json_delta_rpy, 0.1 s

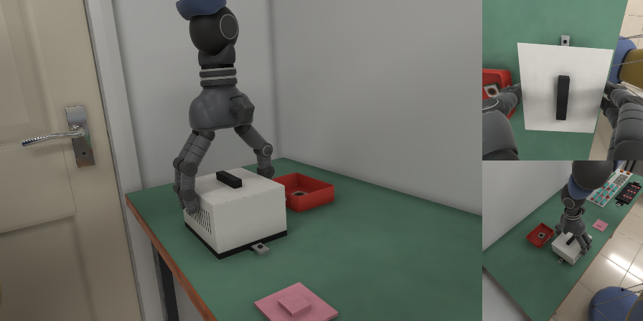R 545 82 79, 0 0 -100, -99 -12 0, 131, tips 0 -78 176, 15 76 178, -15 76 178. Camera 363 -451 277, 35 90 -25, 92 -38 -8

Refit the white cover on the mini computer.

{"arm": {"position": {"x": 0.0, "y": -4.8, "z": 9.1}, "grip": 1.00, "thumb": {"thumb_x": 0.0, "thumb_y": -4.0, "thumb_z": 0.0}, "index": {"index_x": 0.0, "index_y": 4.9, "index_z": 0.0}, "middle": {"middle_x": 0.0, "middle_y": 4.9, "middle_z": 0.0}}}
